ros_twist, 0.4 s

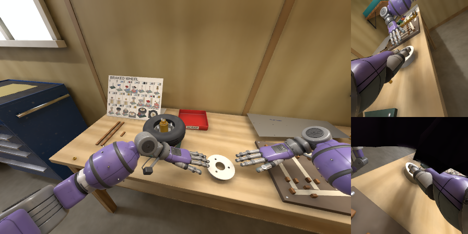R 472 -362 850, 3 19 -98, 3 98 19, 30, tips 55 104 74, 27 145 96, 5 154 102, -18 145 97. L 459 -38 851, 4 -18 -98, -10 98 -18, 28, tips 55 -104 74, 27 -143 97, 4 -151 104, -18 -145 98. Base. Head 0 34. Camera 179 0 1320, 83 0 -56, 0 -100 0

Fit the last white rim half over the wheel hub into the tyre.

right_twist: {linear: {x: 0.000, y: 0.000, z: 0.000}, angular: {x: 0.00, y: 0.00, z: 0.00}}
right_gripper: {position: 0.031}
right_thumb: {thumb_x: 0.000, thumb_y: 0.000, thumb_z: 0.000}
right_index: {index_x: 0.000, index_y: 0.000, index_z: 0.000}
right_middle: {middle_x: 0.000, middle_y: 0.000, middle_z: 0.000}
right_ring: {ring_x: 0.000, ring_y: 0.000, ring_z: 0.000}
left_twist: {linear: {x: 0.000, y: 0.000, z: 0.000}, angular: {x: 0.00, y: 0.00, z: 0.00}}
left_gripper: {position: 0.020}
left_thumb: {thumb_x: 0.000, thumb_y: 0.000, thumb_z: 0.000}
left_index: {index_x: 0.000, index_y: 0.000, index_z: 0.000}
left_middle: {middle_x: -0.005, middle_y: 0.032, middle_z: 0.026}
left_ring: {ring_x: 0.000, ring_y: 0.000, ring_z: 0.000}
cmd_vel: {linear: {x: 0.000, y: 0.000}, angular: {z: 0.000}}
head: {pan: 0.00, tilt: 0.00}
